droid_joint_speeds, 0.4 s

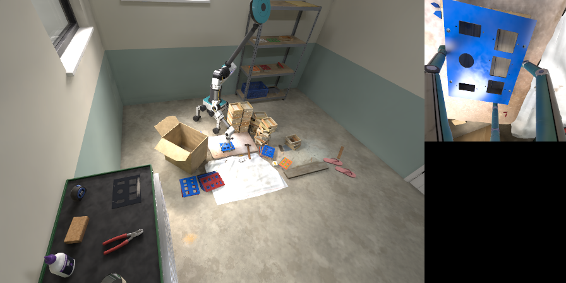R joints 38 15 -10 55 19 -61 51, 548 -380 58, 0 0 -100, 62 -79 0, 145, tips 0 -119 190, 46 30 205, -55 32 200. Torso joints 35. Base. Camera 1414 -1884 1911, -42 57 -71, 76 64 7

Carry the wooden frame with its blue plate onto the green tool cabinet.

[-0.03, 0.01, 0.02, 0.09, -0.01, -0.06, 0.01, 0.26, 0.000, 0.000, 0.000, 0.000, 0.000, 0.000, 0.007, -0.003, 0.000, 0.000, 0.000, 0.000, 0.000]
